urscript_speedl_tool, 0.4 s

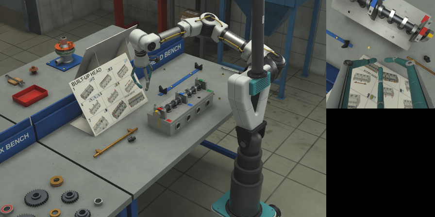R -113 1210 2073, 6 99 12, -63 13 -77, 27, tips 0 -20 199, 17 10 200, -17 10 199. Base. Camera 1388, -1 54 84, 100 2 0

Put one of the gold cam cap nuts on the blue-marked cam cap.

speedl(in_tool([0.001, -0.003, -0.001, 0.00, 0.00, 0.00]), a=5)
rq_move(216)
set_thumb([0.000, 0.000, 0.000])
set_index([0.000, 0.000, 0.000])
set_middle([0.000, 0.000, 0.000])
set_base([0.144, -0.050, 0.001])
